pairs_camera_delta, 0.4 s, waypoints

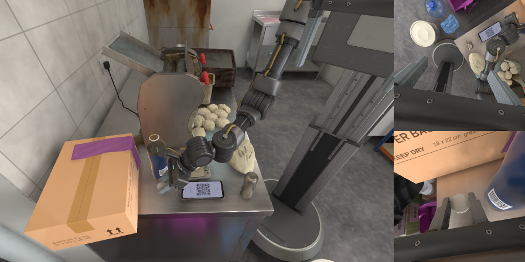R -126 195 652, -64 63 43, -15 -66 74, 32. L 223 -97 281, -1 75 66, -73 -46 51, 110. Camera 650, 1 -75 -66

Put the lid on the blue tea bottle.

R: position x=-20 y=-126 z=-91 rotation rx=+0.5 ry=-5.3 rz=-4.8 grip=-32 | L: position x=-1 y=+0 z=+0
